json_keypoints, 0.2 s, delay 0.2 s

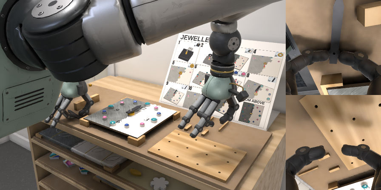R 490 -310 92, 0 1 -100, -90 43 0, 23, tips 0 -21 129, 23 98 134, 0 19 131, -23 103 129. L 404 176 15, -1 0 -100, 97 -26 -1, 12, tips 0 16 129, 23 -100 131, 0 -13 130, -23 -98 133. Base. Camera -210 -577 465, 75 56 -36, 59 -80 -1
{"right": {"points": [489.3, -310.7, 212.1, 508.9, -319.0, 92.1, 470.4, -300.4, 92.1], "thumb": [0.0, -21.0, 129.3], "index": [23.0, 97.6, 133.6], "middle": [0.0, 19.4, 131.0], "ring": [-23.0, 102.9, 128.8]}, "left": {"points": [404.7, 175.6, 134.7, 419.4, 171.5, 14.6, 388.4, 179.9, 14.8], "thumb": [0.0, 16.4, 128.5], "index": [23.0, -100.1, 131.5], "middle": [0.0, -13.3, 130.1], "ring": [-23.0, -97.8, 133.0]}, "base": [0.0, 0.0, 0.000]}

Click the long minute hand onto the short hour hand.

{"right": {"points": [489.0, -310.8, 212.3, 508.9, -319.2, 92.3, 470.1, -300.5, 92.3], "thumb": [0.0, -21.5, 129.6], "index": [23.0, 101.7, 129.6], "middle": [0.0, 19.5, 130.9], "ring": [-23.0, 102.4, 129.2]}, "left": {"points": [409.7, 167.0, 175.7, 418.6, 164.0, 55.7, 399.8, 170.6, 55.8], "thumb": [0.0, 11.9, 126.6], "index": [23.0, -97.9, 132.7], "middle": [0.0, -6.3, 127.1], "ring": [-23.0, -93.6, 136.6]}, "base": [0.1, 0.0, 0.000]}
